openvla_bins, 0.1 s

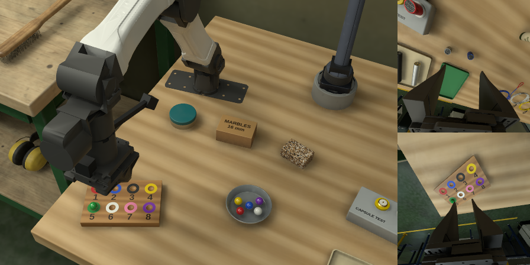R -145 74 878, -3 73 69, 90 32 -31, 34. L 475 186 760, 1 66 75, 97 17 -16, 75. Camera 804, -1 -67 -74

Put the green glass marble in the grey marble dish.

115 135 131 124 130 134 116 128 128 128 128 128 128 255
